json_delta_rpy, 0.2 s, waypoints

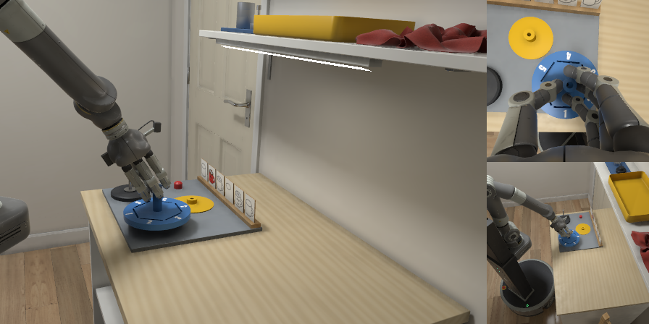R 357 -306 120, 30 -40 -87, -75 -66 4, 19, tips 0 -20 175, 30 1 175, 0 22 179, -30 -1 176. Base. Camera -643 -797 541, 93 24 -29, 26 -96 5

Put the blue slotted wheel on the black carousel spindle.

{"arm": {"position": {"x": 40.3, "y": 42.2, "z": 80.0}, "rotation": {"roll": 0.1, "pitch": 0.0, "yaw": 0.1}, "grip": 0.02, "thumb": {"thumb_x": 0.0, "thumb_y": 9.0, "thumb_z": -3.9}, "index": {"index_x": 0.0, "index_y": -0.2, "index_z": 0.0}, "middle": {"middle_x": 0.0, "middle_y": -11.7, "middle_z": -3.6}, "ring": {"ring_x": 0.0, "ring_y": 0.3, "ring_z": -0.3}}}
